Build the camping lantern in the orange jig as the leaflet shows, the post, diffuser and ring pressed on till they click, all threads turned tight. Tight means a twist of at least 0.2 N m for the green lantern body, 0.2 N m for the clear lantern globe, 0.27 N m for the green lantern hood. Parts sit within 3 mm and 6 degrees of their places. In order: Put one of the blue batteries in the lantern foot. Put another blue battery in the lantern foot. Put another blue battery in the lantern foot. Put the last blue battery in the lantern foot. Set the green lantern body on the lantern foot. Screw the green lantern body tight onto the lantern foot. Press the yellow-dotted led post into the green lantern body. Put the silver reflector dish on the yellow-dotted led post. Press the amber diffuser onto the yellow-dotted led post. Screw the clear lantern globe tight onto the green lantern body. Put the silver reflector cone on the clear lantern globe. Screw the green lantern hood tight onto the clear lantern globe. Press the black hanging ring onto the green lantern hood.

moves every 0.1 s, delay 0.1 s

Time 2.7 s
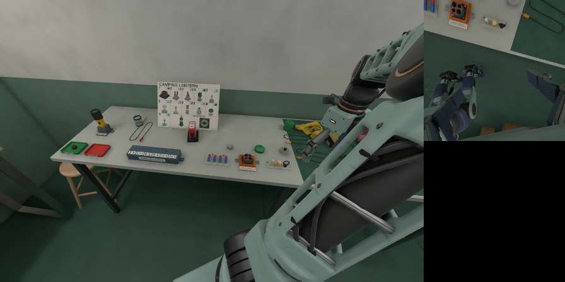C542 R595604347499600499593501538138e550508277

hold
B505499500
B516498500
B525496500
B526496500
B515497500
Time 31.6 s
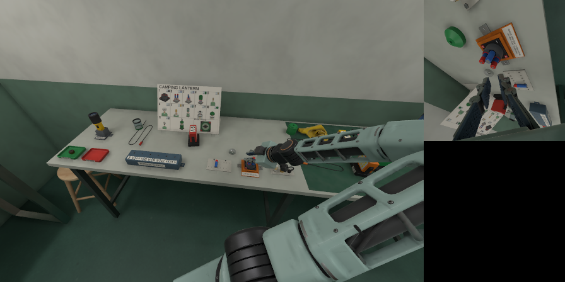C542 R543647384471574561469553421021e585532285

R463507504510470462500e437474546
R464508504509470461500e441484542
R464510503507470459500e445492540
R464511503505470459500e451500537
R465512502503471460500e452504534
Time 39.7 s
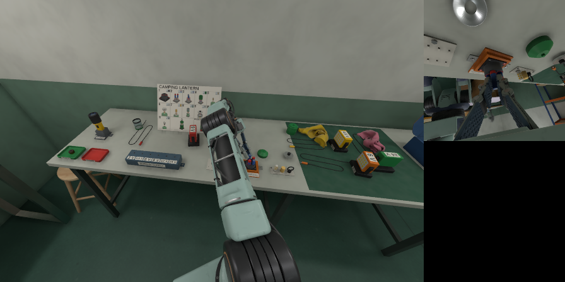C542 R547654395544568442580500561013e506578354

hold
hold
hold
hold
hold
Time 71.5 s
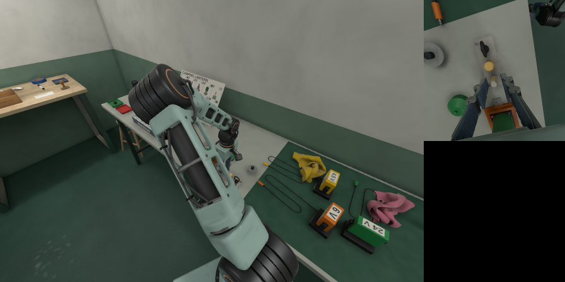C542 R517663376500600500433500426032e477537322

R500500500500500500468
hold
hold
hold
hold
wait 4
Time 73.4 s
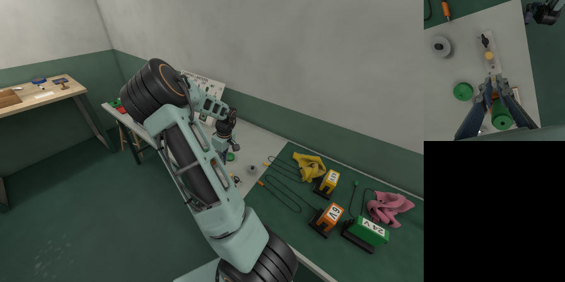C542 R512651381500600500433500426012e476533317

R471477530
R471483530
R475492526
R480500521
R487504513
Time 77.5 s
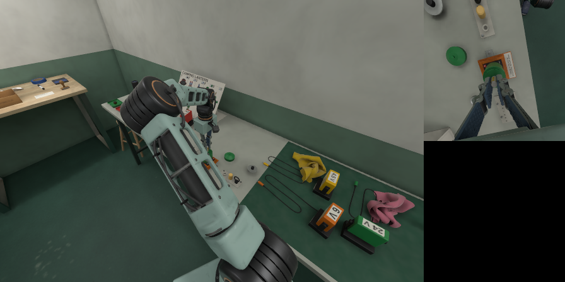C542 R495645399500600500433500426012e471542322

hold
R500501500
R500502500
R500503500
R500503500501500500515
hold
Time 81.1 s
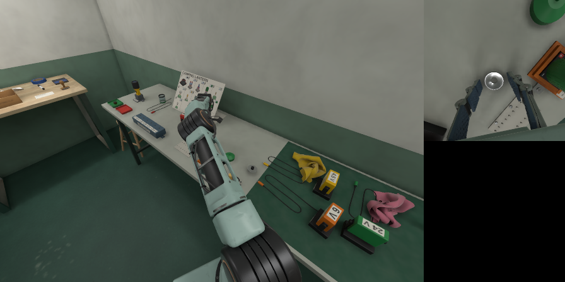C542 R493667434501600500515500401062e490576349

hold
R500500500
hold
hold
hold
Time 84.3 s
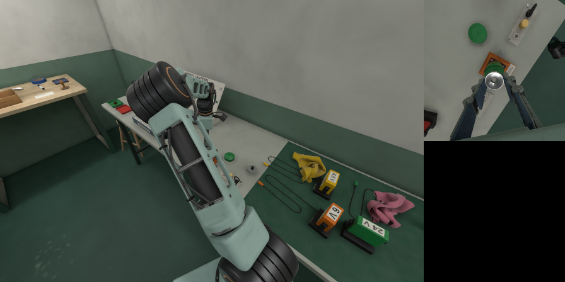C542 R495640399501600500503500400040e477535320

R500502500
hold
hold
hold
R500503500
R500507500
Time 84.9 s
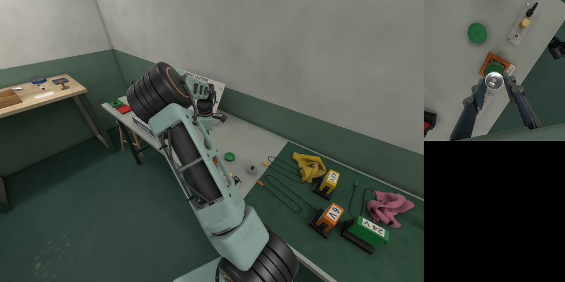C542 R495640399501600500503500400040e477536320

R500512501
R500515501
R500513500
R500508499501500501515
R500504500
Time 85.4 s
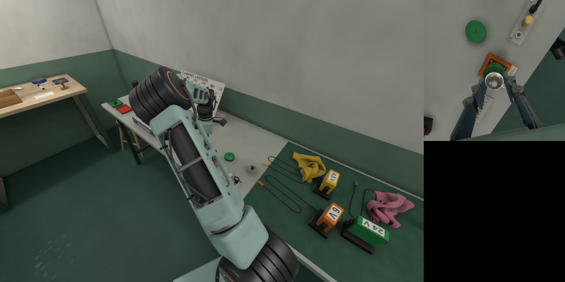C542 R495646399501600500503500400040e476538322

R500501500500500500500
hold
hold
R500495500
R500488499500501500483
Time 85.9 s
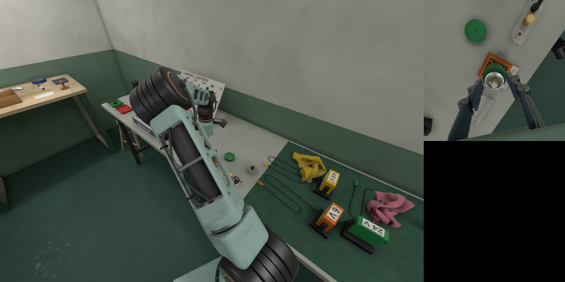C542 R495647400500600500503500400056e477538323

R503480496500503500500
R509476491500507500500
R519481481500514500500e501485485
R528490472500520500500e501485483
R534502466500524500500e503486485
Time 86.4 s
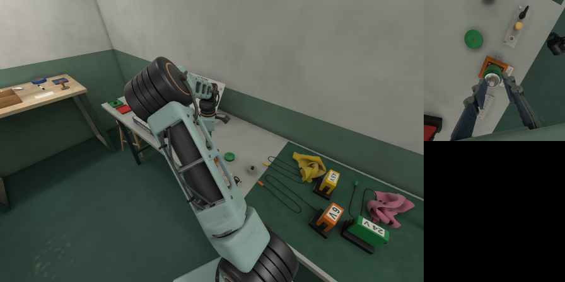C542 R499638395500600501492501400038e477533317

R537512465500526500500e504491490
R536522465499526500500e503496497
R533528467499525500500e502501503
R528530473500521500500e501505508
R522529478500516500500
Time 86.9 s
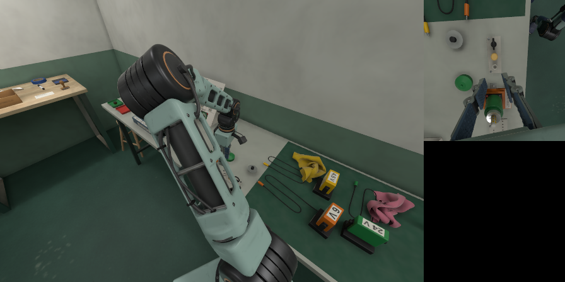C542 R517646376500600500447500415038e480528313

R513522487499509500500
R506515495499504499500
R501508499
hold
R500500500
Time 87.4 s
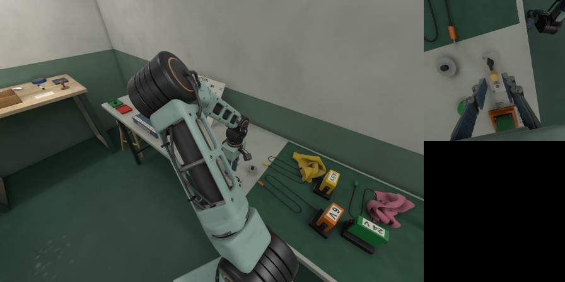C542 R524656370500600500434500425038e480531317

hold
R500501500
R500504500
R500508500
R500514500
R500518500
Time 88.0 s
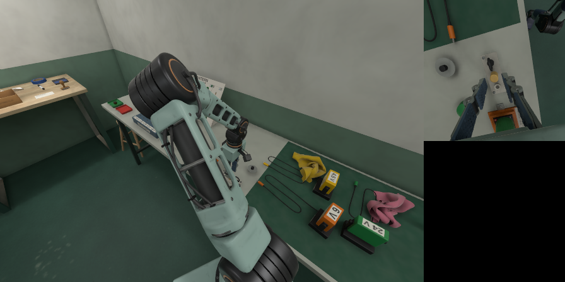C542 R524658370500600500434500425038e480532319

R500515501
R500509500
R500503500501500501500
R500501500
R500500500500500500500
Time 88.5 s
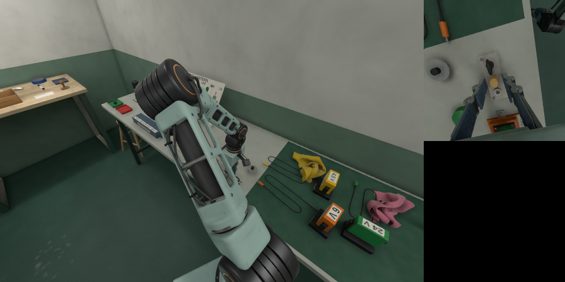C542 R524665370500600500434500425038e481535322

R500500500500500500462
R500500500500500500500
R500500500
hold
hold
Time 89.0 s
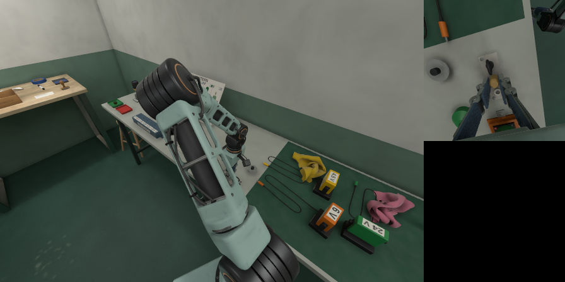C542 R524665370500600500434500425021e481535322

hold
R500499500
R500496500
R500493500
R498486502
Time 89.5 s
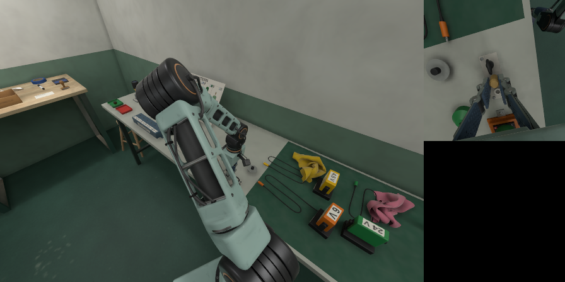C542 R524664370500600500434500425020e481534322

R495480505
R489474510
R483471516
R477469522
R474468526e488502492
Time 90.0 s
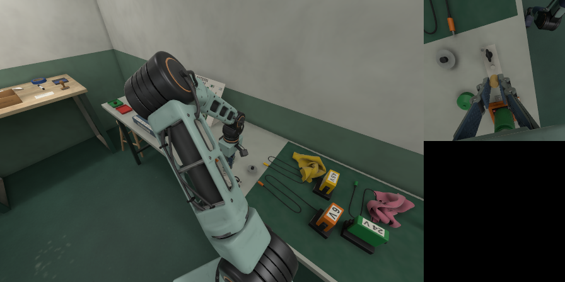C542 R519652374500600500434500425020e479531316

R472468527
R471470528
R470475529
R470482529
R474492526
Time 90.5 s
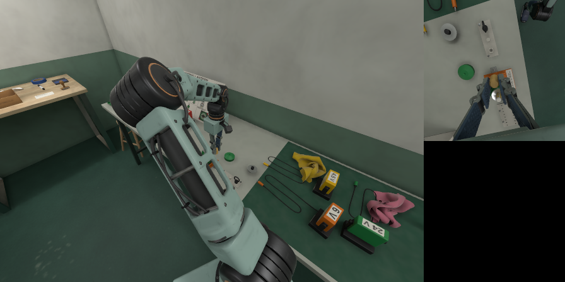C542 R504636390500600500434500425020e474533314

R479500522
R487504514
R493505506
hold
R500501500
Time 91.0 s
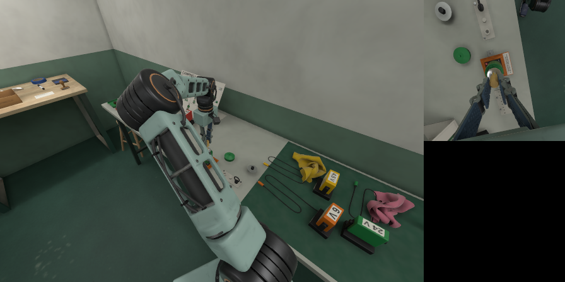C542 R495635399500600500434500425020e472538319

hold
hold
R500503501
R499505501
R499505501
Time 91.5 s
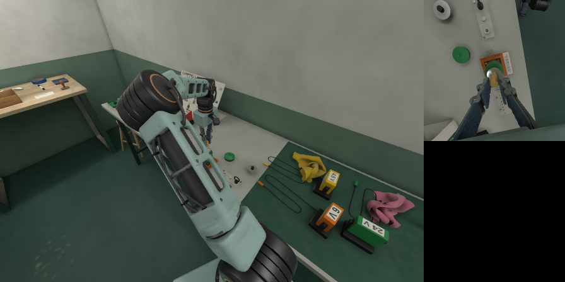C542 R494636399500600500434500425020e472538319

R500504501
R501503500
R500503500
R500503500
R500504500
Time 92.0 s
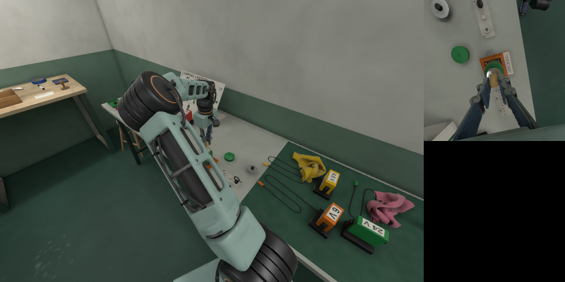C542 R494638400500600500434500425020e472539319

hold
hold
hold
R500504500
R500508500
R500513500
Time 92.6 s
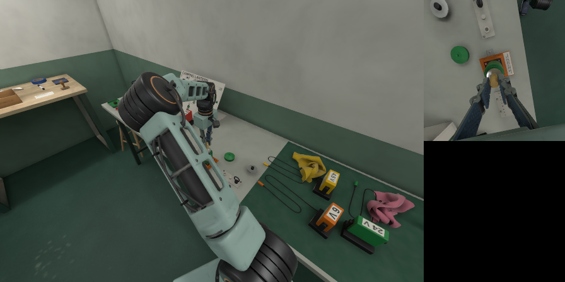C542 R494639400500600500434500425020e471540320

R500515500
R500513501
R500510500
R499511500
R499512500e496507502
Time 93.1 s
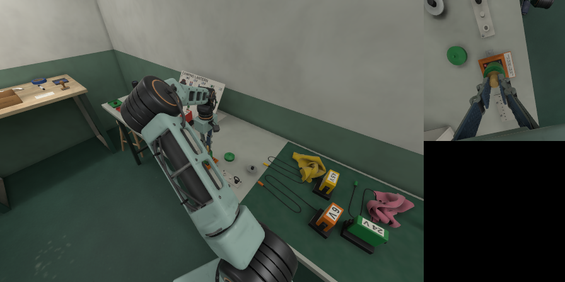C542 R494645400500600500434500425020e471542322

R499513501
hold
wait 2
R499512500
R499511500
R499508500
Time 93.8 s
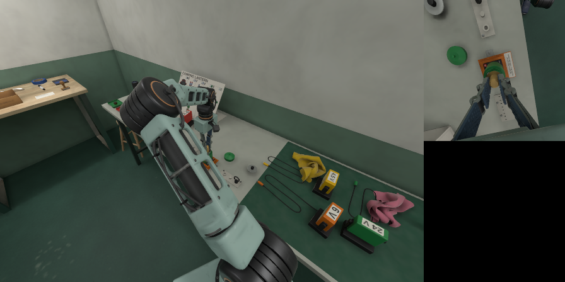C542 R494644400500600501434500425020e470543322

R499503500
R499499500
R499496500
R500494500
hold
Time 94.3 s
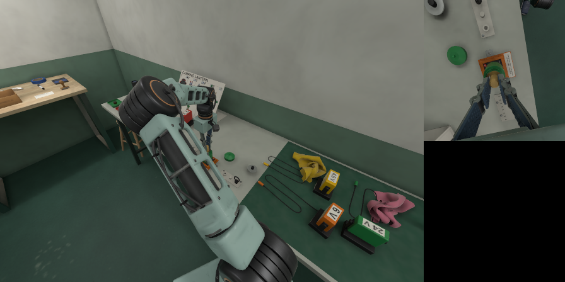C542 R494644399500600500434500425020e470542321

hold
hold
R500500500
R500502500
R500503500
R500503500500500500514
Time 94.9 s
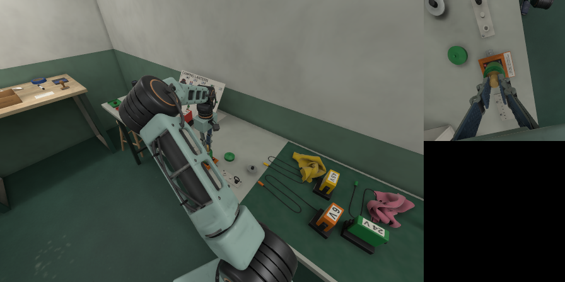C542 R494643399500600500434500425020e471542321

hold
hold
hold
R500500500
R500496500
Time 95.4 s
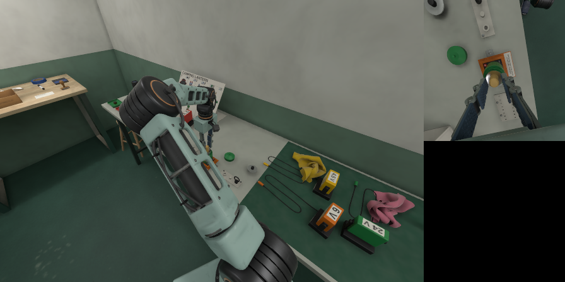C542 R494644400500600500434500425034e471542321

R500491500500499500540
R500484500500492500540
R500480500500484500540
R500480500500473500500
R500481500500463499500
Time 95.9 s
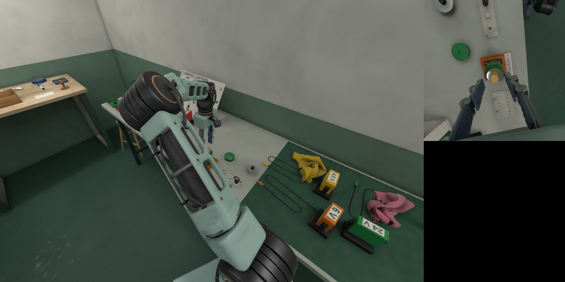C542 R494638400500600500443500418057e472539319

R500482500500457499500e512486496
R500483500500455500500e513487497
R500484500499454500500
R501485500500455499500
R500490500500457499500
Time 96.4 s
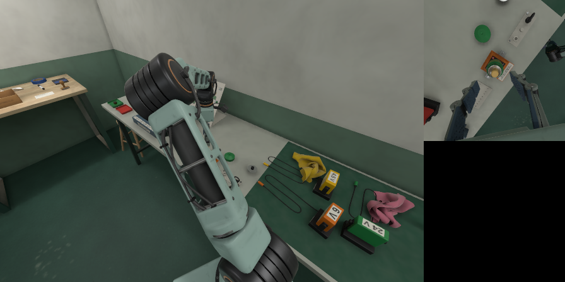C542 R494628400500600500519500402075e480531317

R500494500500461499500
R500499500499470500500
R500502500499481500500
R500502500500491500500
hold
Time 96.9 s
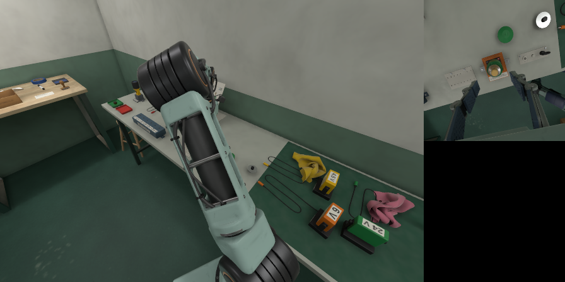C542 R495626399500600500573500432075e486527317

R500500500
hold
hold
B500501499
B501502498
B502504496
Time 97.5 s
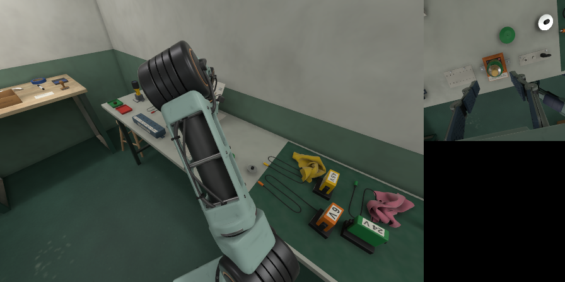C542 R494626399500600500575500434075e486527317

B503506494
B504508492
B505510490
B506512488
B507513487
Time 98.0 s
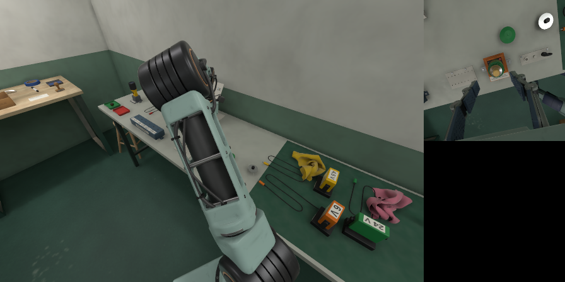C542 R494626399500600500575500434075e486527317

B508515485
B508517483
B509518482
B510519481
B511521479
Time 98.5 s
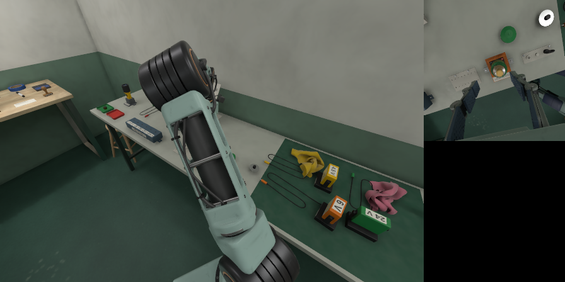C542 R494626400500600500575500434075e487527317

B512523477
B513524476
B513525474
B514527473
B514528472
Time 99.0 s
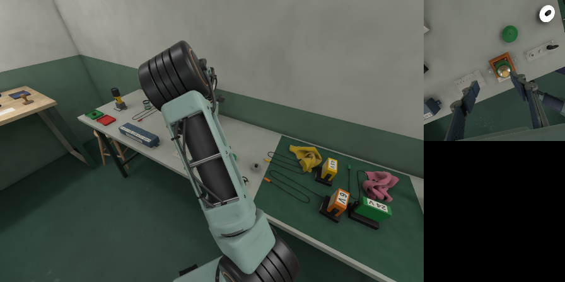C542 R494626399500600500575500434075e487527316

B515529471
B516531469
B517532467
B518533466
B518533466
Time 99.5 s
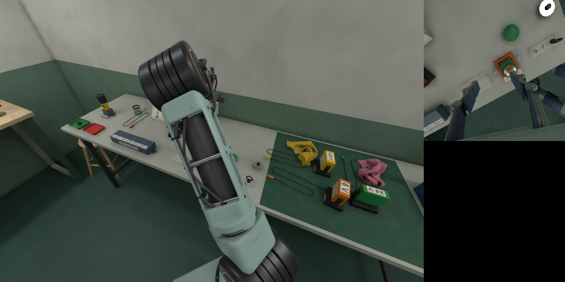C542 R495626400500600500575500434075e487527316

B519535465
B519535465
B519536464
B519537462
B520538461
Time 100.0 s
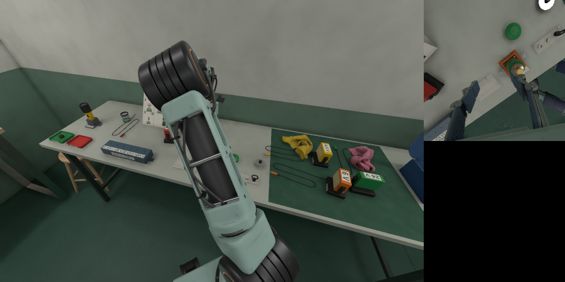C542 R494626399500600500575500434075e487527316

B521538461
B521539461
B521539460
B521540460
B521539460
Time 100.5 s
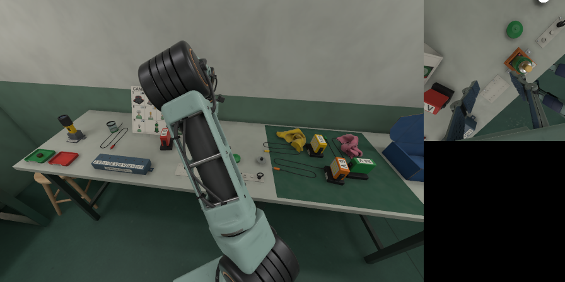C542 R495626400500600500575500434075e488527316

B521540460
B521540460
B521540460
B522539460
B522539459
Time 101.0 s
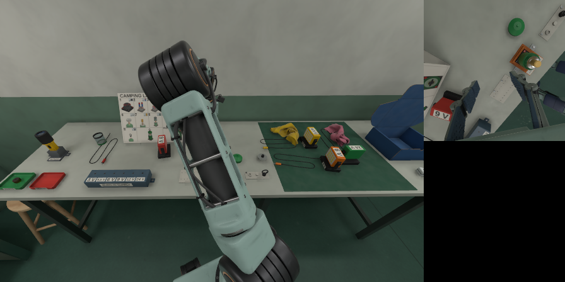C542 R494626400500600500575500434075e488527316

B522540459
B521540460
B520539461
B521539461
B521538461
